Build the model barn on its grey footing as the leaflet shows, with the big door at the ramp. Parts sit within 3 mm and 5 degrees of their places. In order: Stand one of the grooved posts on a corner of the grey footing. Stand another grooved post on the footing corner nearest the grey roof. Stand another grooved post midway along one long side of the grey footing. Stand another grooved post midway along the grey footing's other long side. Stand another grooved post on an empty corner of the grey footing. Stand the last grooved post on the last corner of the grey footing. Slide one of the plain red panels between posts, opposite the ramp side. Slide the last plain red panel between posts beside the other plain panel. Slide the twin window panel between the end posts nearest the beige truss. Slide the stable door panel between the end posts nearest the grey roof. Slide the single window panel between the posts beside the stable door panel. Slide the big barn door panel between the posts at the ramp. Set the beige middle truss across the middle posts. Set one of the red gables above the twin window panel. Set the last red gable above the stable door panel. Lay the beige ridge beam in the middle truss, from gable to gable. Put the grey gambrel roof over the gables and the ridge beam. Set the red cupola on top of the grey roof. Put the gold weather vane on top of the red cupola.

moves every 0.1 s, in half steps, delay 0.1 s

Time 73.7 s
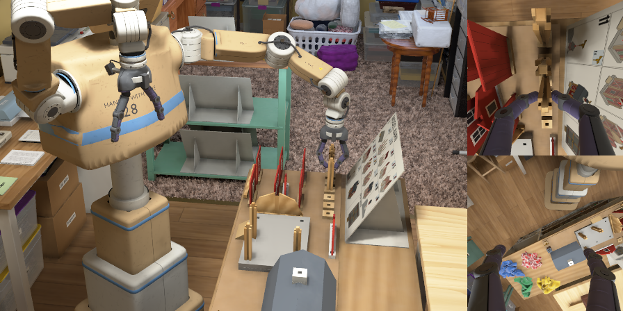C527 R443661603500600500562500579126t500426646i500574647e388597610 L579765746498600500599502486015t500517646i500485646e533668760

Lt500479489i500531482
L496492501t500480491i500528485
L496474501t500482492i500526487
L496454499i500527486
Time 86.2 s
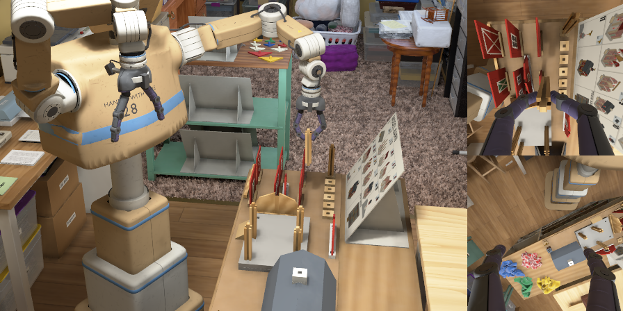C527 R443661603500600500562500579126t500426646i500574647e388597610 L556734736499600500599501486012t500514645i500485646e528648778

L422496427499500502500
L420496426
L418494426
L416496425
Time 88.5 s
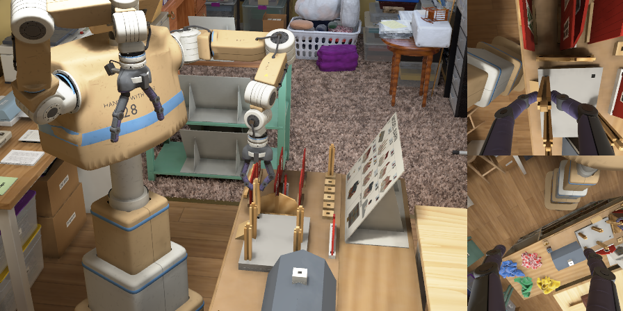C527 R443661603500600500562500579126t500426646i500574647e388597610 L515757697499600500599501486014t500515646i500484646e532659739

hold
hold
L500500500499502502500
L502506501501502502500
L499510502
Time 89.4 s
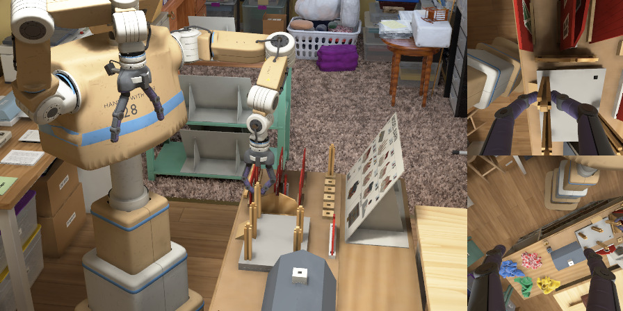C527 R443661603500600500562500579126t500426646i500574647e388597610 L516761697498600501599502485014t500515646i500484646e532662739

L498510501
L499506502
Lt500488495i500517493
Lt500486494i500521491
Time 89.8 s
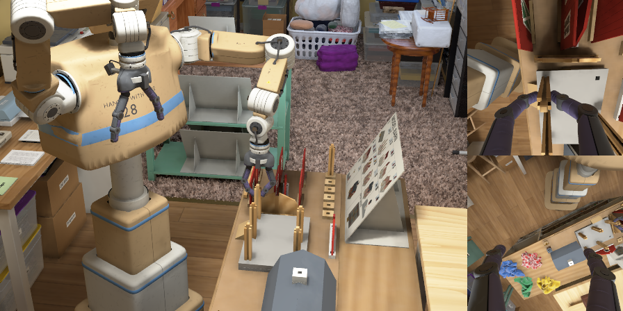C527 R443661603500600500562500579126t500426646i500574647e388597610 L516762697498600501599502485013t500515646i500484646e532663739

Lt500484493i500524489
Lt500487495i500520492
Lt500496499i500507498
Lt500501500i500499500
Lt500503500i500497500
Lt500505500i500495500
Lt500518500i500484500
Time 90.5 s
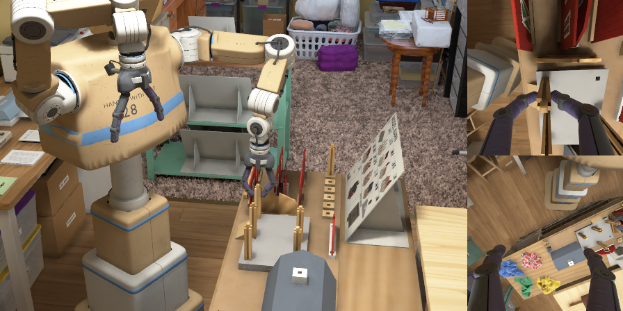C527 R443661603500600500562500579126t500426646i500574647e388597610 L516763697498600501599502485018t500517646i500482646e532663739

Lt500516500i500486500
Lt500510500
Li500497500
hold
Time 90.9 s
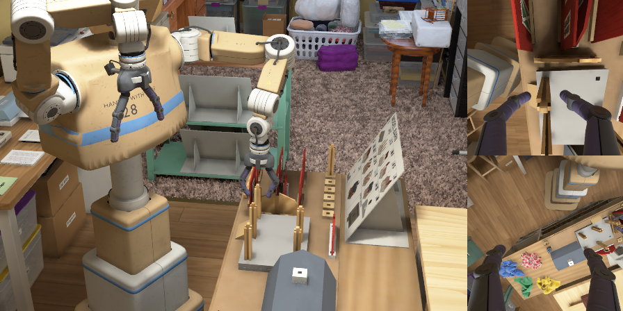C527 R443661603500600500562500579126t500426646i500574647e388597610 L516763697498600501599502485048t500533646i500468647e532663739

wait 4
L498494501
L498478501
L498458501
L498446501
L501442504
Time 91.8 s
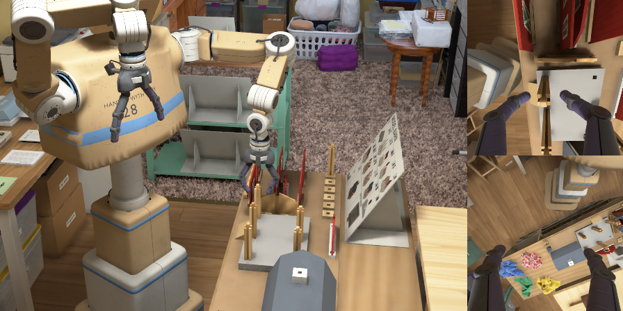C527 R443661603500600500562500579126t500426646i500574647e388597610 L516758697498600501599502485048t500533646i500468647e532661740

L513442519
L527448535
L545466553e504474566
L557488569e500488571
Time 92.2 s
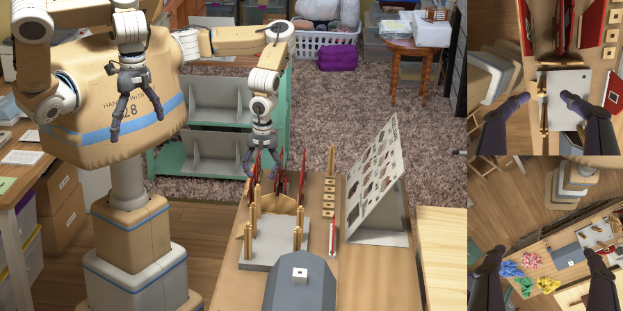C527 R443661603500600500562500579126t500426646i500574647e388597610 L519747701498600500599502485048t500533646i500468647e533653746

L565500578
L567506578
L567506578
L565506578
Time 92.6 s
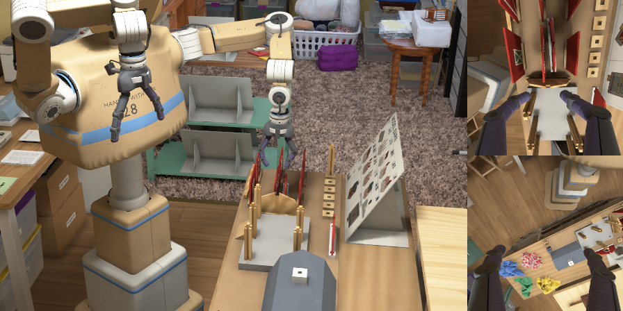C527 R443661603500600500562500579126t500426646i500574647e388597610 L533746716497600500599503485048t500533646i500468647e532652764

L567506578
L565504576
L563504575e489502536
L565506578e491498522
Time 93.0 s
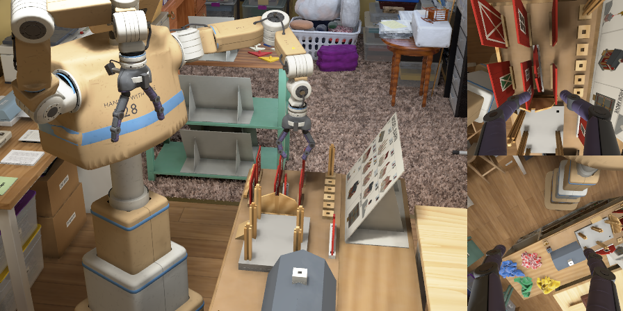C527 R443661603500600500562500579126t500426646i500574647e388597610 L548748733497600500599503485048t500533646i500468647e529655777

L563506575
L563504575
L567504578
L565506576
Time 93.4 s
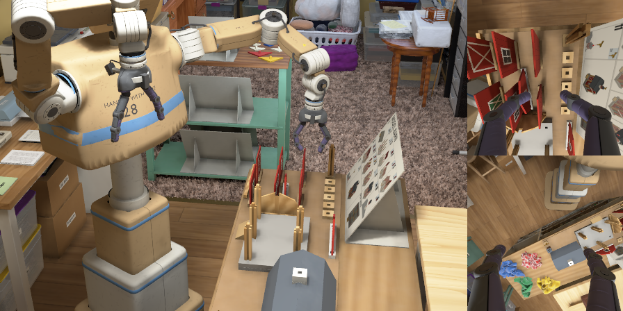C527 R443661603500600500562500579126t500426646i500574647e388597610 L562750750497600500599503485048t500533646i500468647e528655781

L565506576501498496500e511526478
L561504570e515530465
L546504557e517528455
L532502539
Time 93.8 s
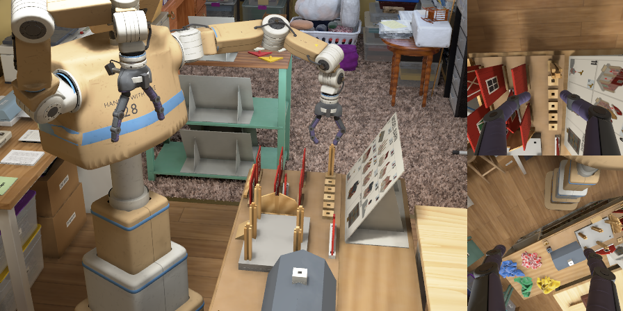C527 R443661603500600500562500579126t500426646i500574647e388597609 L577752767497600500599503486048t500533646i500468647e530660777

L515498519
hold
hold
hold
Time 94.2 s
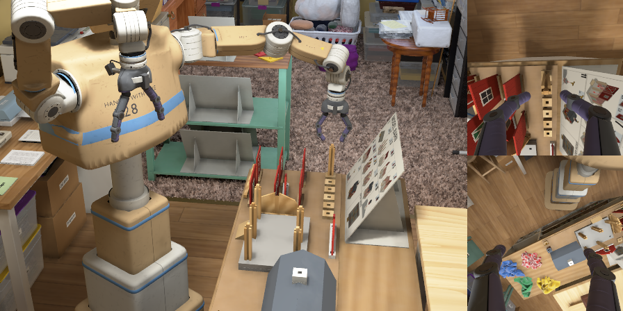C527 R443661603500600500562500579126t500426646i500574647e388597610 L582752773498600500599502486048t500533646i500468647e531663771

hold
hold
L495496496
L493496496
hold
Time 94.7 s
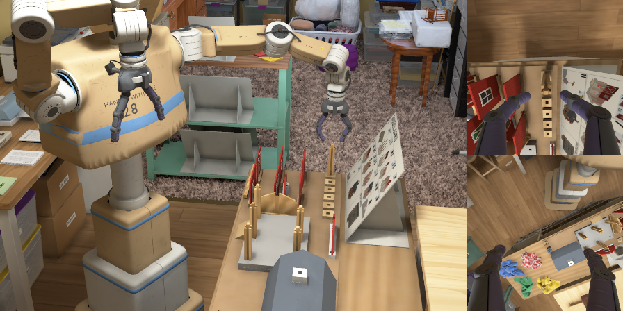C527 R443661603500600500562500579126t500426646i500574647e388597610 L582752772498600501599502486048t500533646i500468647e531663771

hold
hold
L494512498t500495500i500505500
L496528499
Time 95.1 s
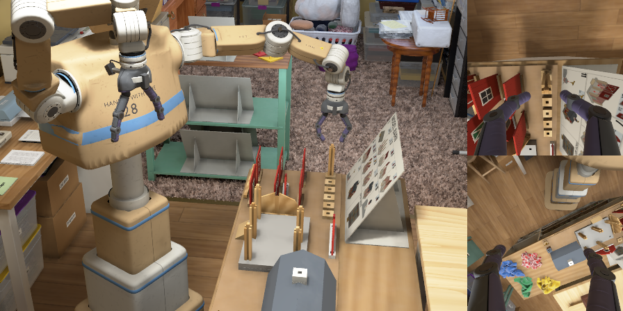C527 R443661603500600500562500579126t500426646i500574647e388597610 L582752772498600501599502486048t500533646i500468647e531662772

L496536499t500495500i500505500
L497536497t500495500i500505500e503544470
L499534498t500495500i500505500e501544467
L496530499500500500500t500495500i500505500e499532475
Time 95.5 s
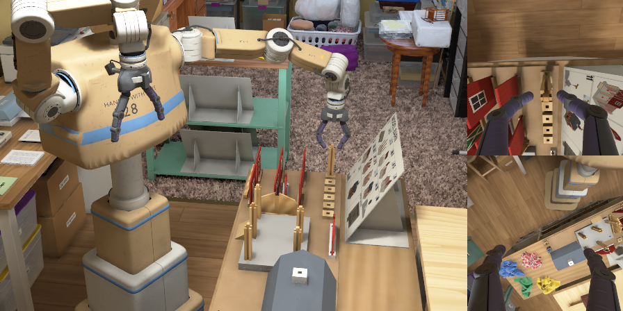C527 R443661603500600500562500579126t500426646i500574647e388597610 L582760772498600500599502486036t500527646i500474647e532669768

L496514501t500495500i500505500
L496500501t500495500i500505500
Lt500495500i500505500
Lt500495500i500505500
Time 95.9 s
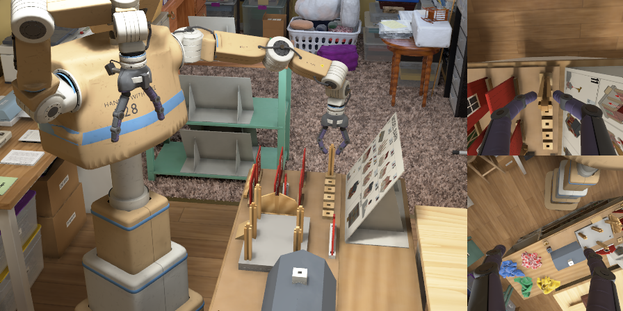C527 R443661603500600500562500579126t500426646i500574647e388597610 L582765772498600500599502486024t500520646i500480647e532673765

Lt500495500i500505500
Lt500497500i500502500
Lt500493497i500511496
Lt500486493i500522490
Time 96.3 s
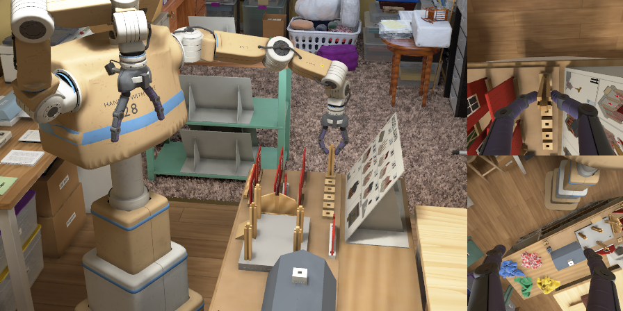C527 R443661603500600500562500579126t500426646i500574647e388597610 L582765772498600500599502486016t500516647i500483647e532673765

Lt500480489i500531483
Li500530484
Lt500481491i500530484
L494492498t500486494i500523490
L494476498t500491497i500516494
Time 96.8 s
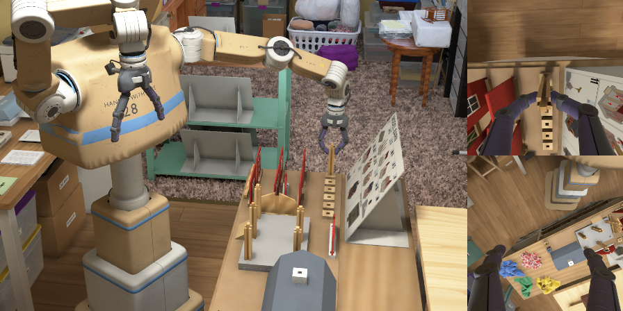C527 R443661603500600500562500579126t500426646i500574647e388597610 L582765772498600500599502486013t500514645i500485646e531673765

L494456498
L492444498
L490440493
L483440474
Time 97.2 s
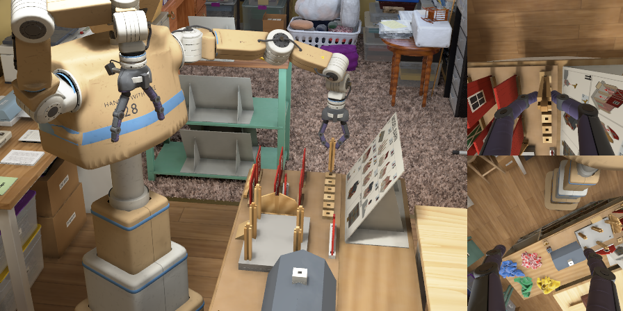C527 R443661603500600500562500579126t500426646i500574647e388597610 L583758772498600500599502486014t500515646i500484646e532667768

L474448453t500487495i500519492
L466466432t500485493i500522490
L460486415t500486494i500520491
L458498408t500489495i500517493
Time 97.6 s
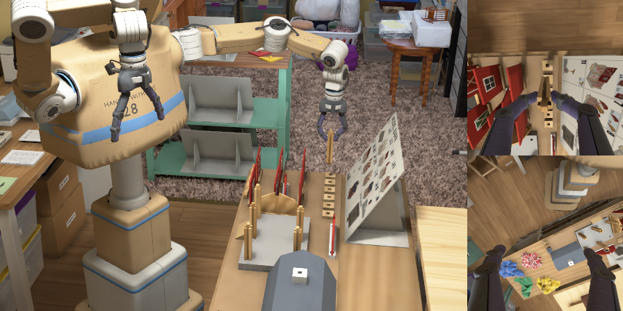C527 R443661603500600500562500579126t500426646i500574647e388597610 L578748762499600501599502486013t500515646i500485646e530659774

L456500403t500490496i500516494
L457500406t500488495i500519492e512496468
L456502403t500489496i500517493
L457500406i500518493
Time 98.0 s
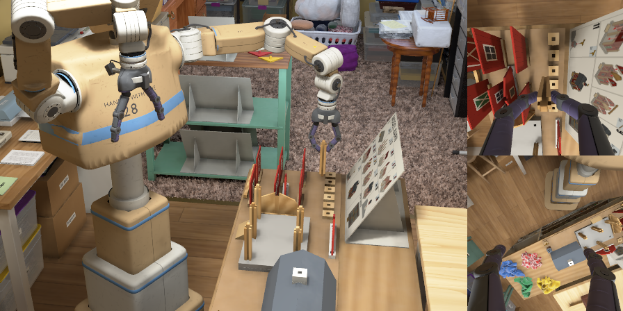C527 R443661603500600500562500579126t500426646i500574647e388597610 L570748742499600501599502486013t500515646i500484646e531659771

L457500404498502499500t500490496i500516494e510498447
L457500404e506496437
L459500406t500488495i500517493
L457492406t500490496i500516494e503490428
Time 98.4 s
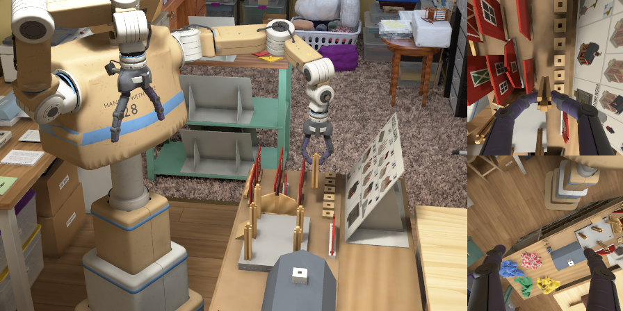C527 R443661603500600500562500579126t500426646i500574647e388597610 L561749718499600501599501485014t500515646i500485646e533658757

L457488406
L460502415
L464522425
L473530442
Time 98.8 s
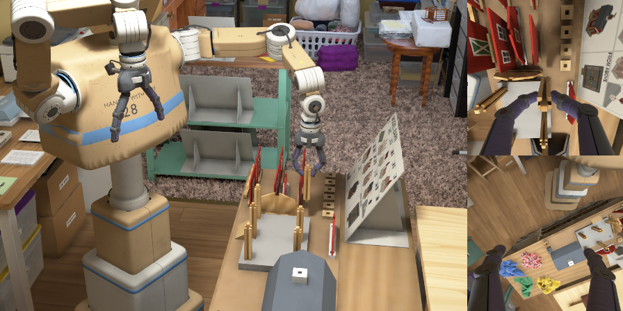C527 R443661603500600500562500579126t500426646i500574647e388597610 L553749701499600501599501485014t500515646i500485646e533657745

L484528464
L490520485
L495512496
L498506501
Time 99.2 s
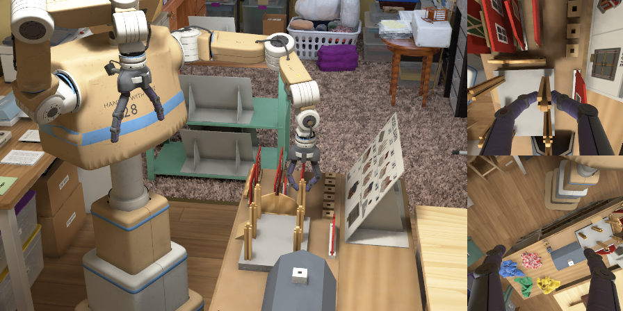C527 R443661603500600500562500579126t500426646i500574647e388597610 L550755692499600501599501485014t500515646i500485646e532662736

L499502502
hold
hold
hold
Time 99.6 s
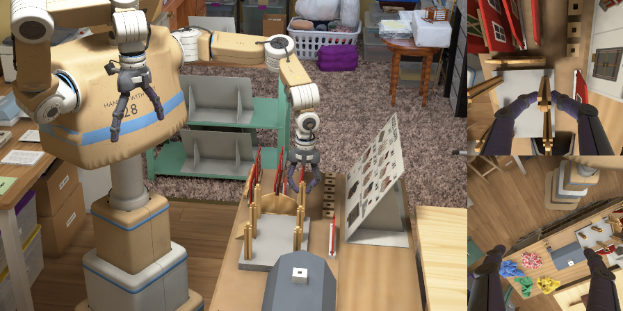C527 R443661603500600500562500579126t500426646i500574647e388597610 L550757692499600500599501485014t500515646i500485646e532663736

hold
hold
L499498504
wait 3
L498500501
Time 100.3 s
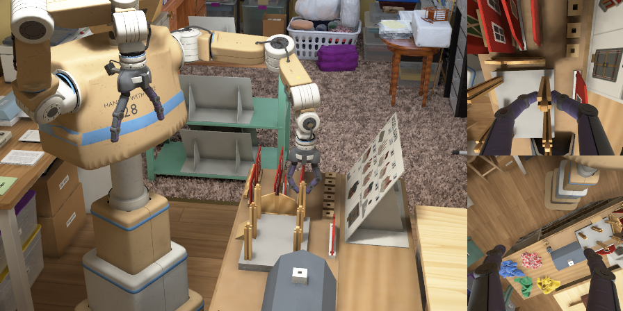C527 R443661603500600500562500579126t500426646i500574647e388597610 L550757692499600500599501485014t500515646i500485646e532663736

L498504499
L498508499
L498510501
L497512503
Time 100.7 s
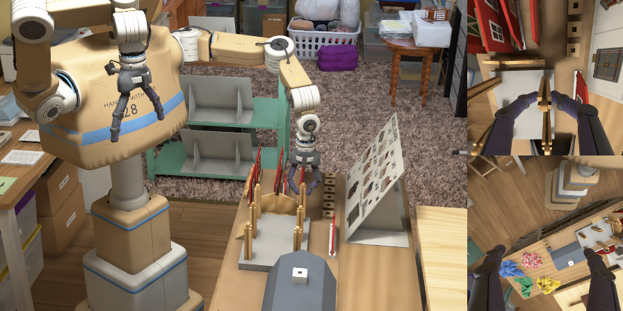C527 R443661603500600500562500579126t500426646i500574647e388597610 L550759692499600500599501485014t500515646i500485646e532664736

L498512501
L498510501
L496510501
hold
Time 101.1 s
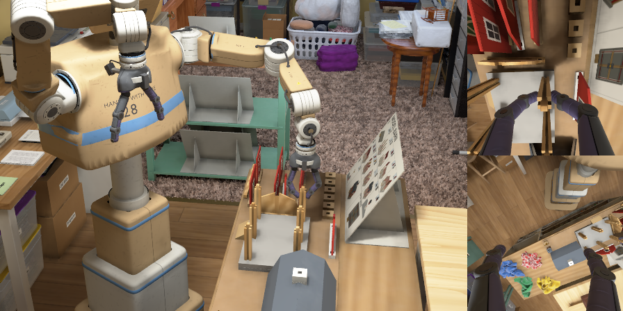C527 R443661603500600500562500579126t500426646i500574647e388597610 L550762692499600500599501485014t500515646i500485646e531666735

hold
Lt500487495i500519492
Lt500485494i500522490
L498500501499500502500t500488495i500518492
Lt500496499i500506498
Lt500501500i500499500
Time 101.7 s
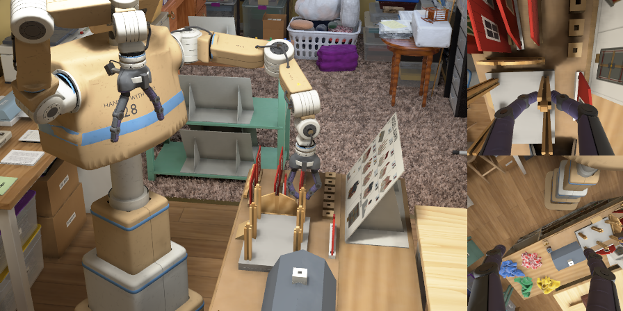C527 R443661603500600500562500579126t500426646i500574647e388597610 L550762692498600500599502485013t500515646i500485646e531666735

Lt500504500i500497500
Lt500505500i500495500
Lt500509500i500491500
Lt500507500i500494500
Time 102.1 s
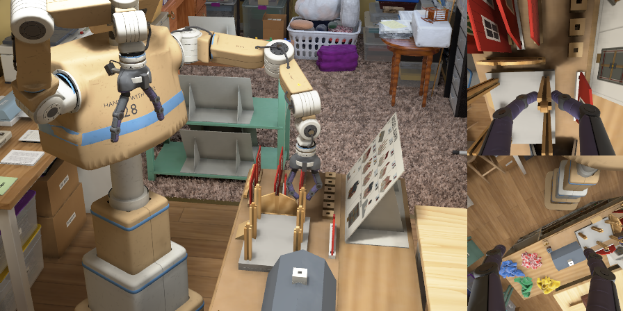C527 R443661603500600500562500579126t500426646i500574647e388597610 L550762692498600500599502485020t500518646i500481646e531666735

Lt500504500
hold
L498496501
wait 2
L498494501
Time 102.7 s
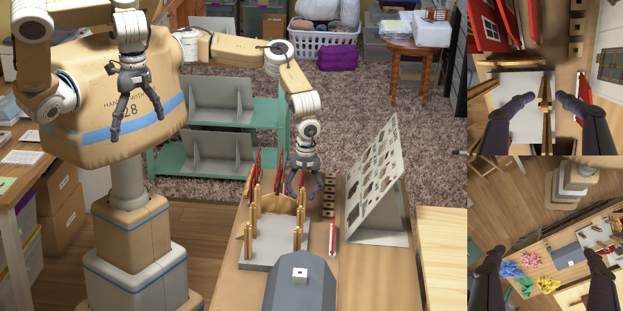C527 R443661603500600500562500579126t500426646i500574647e388597610 L550762692498600500599502485033t500525646i500476646e531666735

L498478501
L498462501
L498448501
L498442501
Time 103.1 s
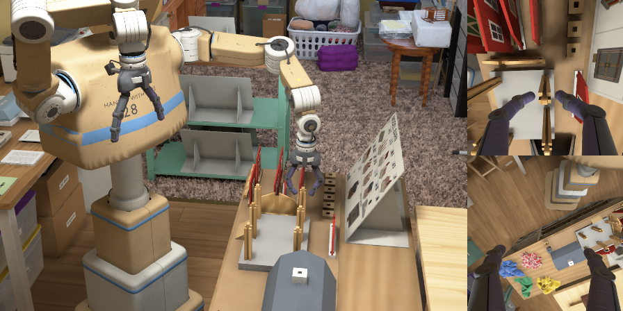C527 R443661603500600500562500579126t500426646i500574647e388597610 L550757692498600500599502485033t500525646i500476646e532664736

L496446501
L496458501
L498478501
L498492501
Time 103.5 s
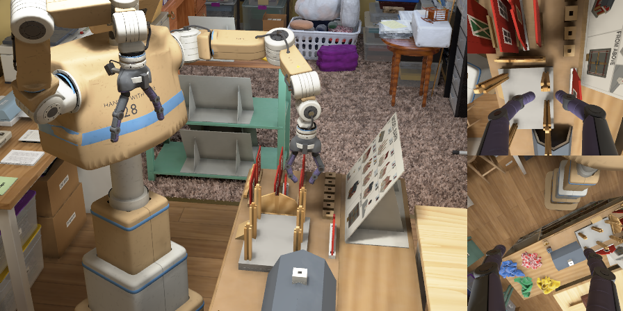C527 R443661603500600500562500579126t500426646i500574647e388597610 L550747692498600500599502485033t500525646i500476646e532658738

hold
hold
B501497503
B506488512
B514475524
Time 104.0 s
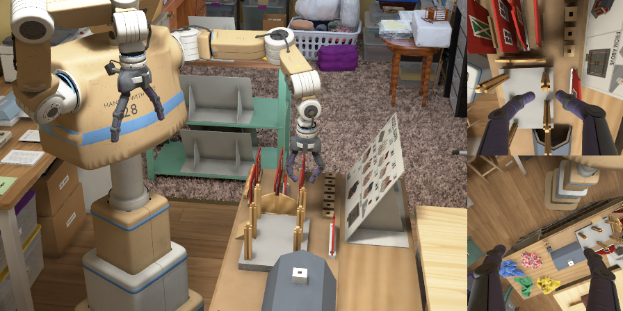C527 R444661603500600500562500579126t500426646i500574647e388597609 L550747692498600500599502486033t500525646i500476646e532657738

B520463535
B525454543
B527451547
B528450549
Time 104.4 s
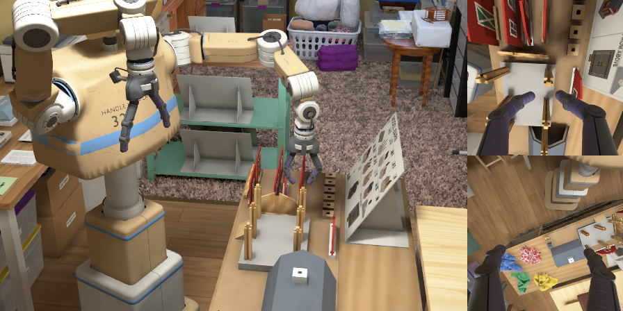C527 R450661589500600500554500584126t500426646i500574647e395597590 L548747688498600500600502495033t500525646i500476646e525658731

B525454544
B521461537
B515471527
B508485514
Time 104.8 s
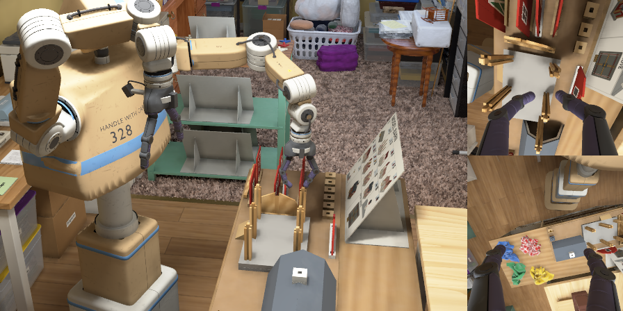C527 R462661572500600500542500591126t500426646i500574647e406597567 L545747684498600500600502509033t500525646i500476646e517657725

hold
hold
hold
hold
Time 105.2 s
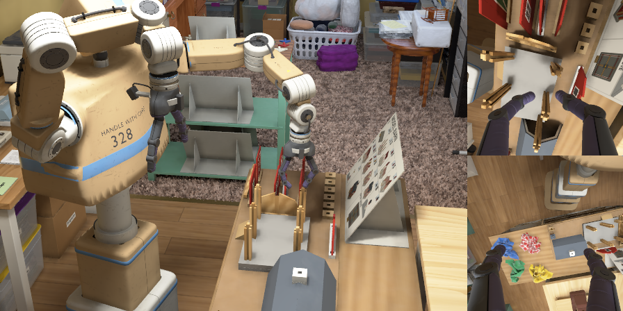C527 R464661570500600500540500592126t500426646i500574647e409597563 L545747684498600499599502511033t500525646i500476646e515657724

L498498499
L501500523500504500500e499494512
L506506552500508500500e496490526
L508512578499514502500
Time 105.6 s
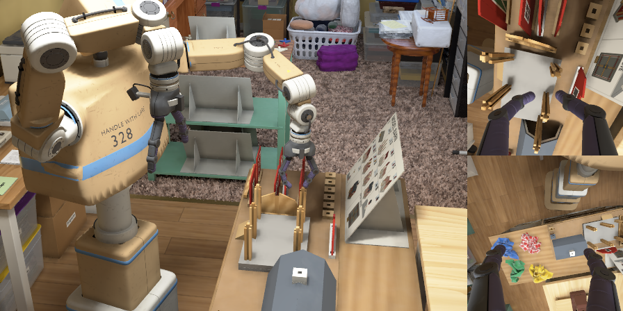C527 R464661570500600500540500592126t500426646i500574647e409597563 L545748685498600500599502510033t500525646i500476646e515657725

L512518593499516502500
L514524602501516502500
L513524596501516502500
R496498499 L513526596499516502500
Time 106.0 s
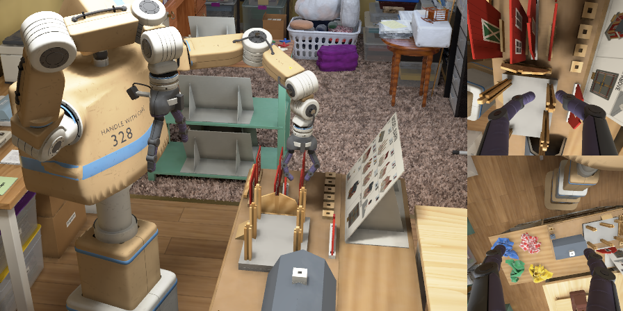C527 R464661570500600500540500592126t500426646i500574647e409597562 L548753707496600500600504498033t500525646i500476646e513658738

L513526591500516500500
L508520571502512501500
L504512549502508501500
L501504525
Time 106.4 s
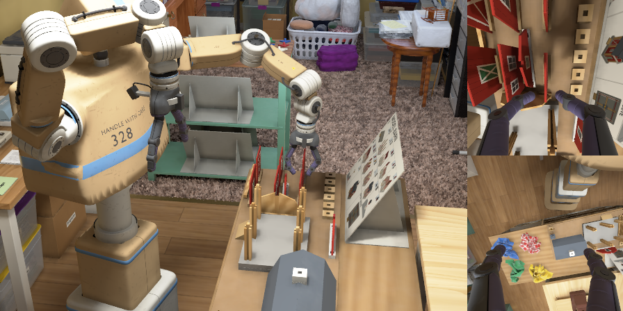C527 R464661570500600500540500592126t500426646i500574647e409597563 L551758724494600500599506488033t500525646i500476646e512660743

L498498508501502498500
hold
hold
hold
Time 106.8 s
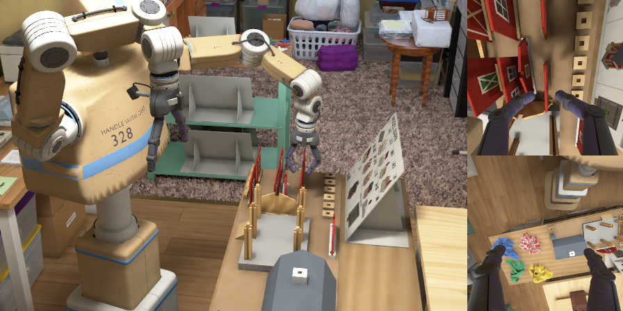C527 R464661570500600500540500592126t500426646i500574647e409597563 L552759727495600501599505486033t500525646i500476646e511661744

hold
L497496497
hold
L497496497
hold
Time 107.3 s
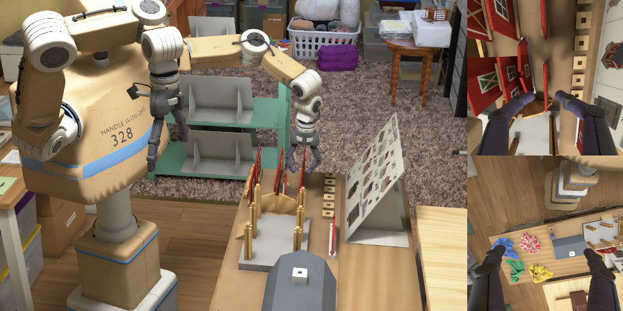C527 R464661570500600500540500592126t500426646i500574647e409597563 L552759727495600501599505486033t500525646i500476646e511661744

hold
L496516501t500495500i500504500
L496532505
L497538503t500495500i500504500
L498534501t500495500i500504500
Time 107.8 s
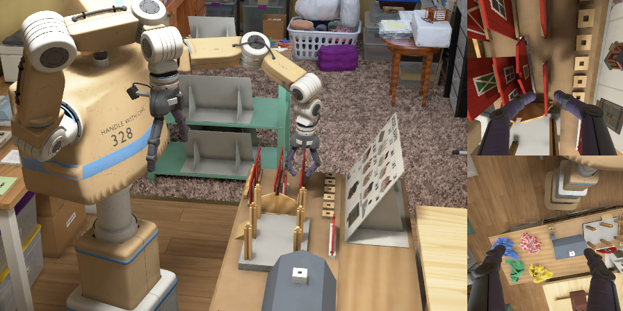C527 R464661570500600500540500592126t500426646i500574647e409597563 L552763727494600501599506486027t500521646i500478646e512663743

L496518499t500495500i500504500
Lt500495500i500504500
Lt500495500i500504500
Lt500495500i500504500
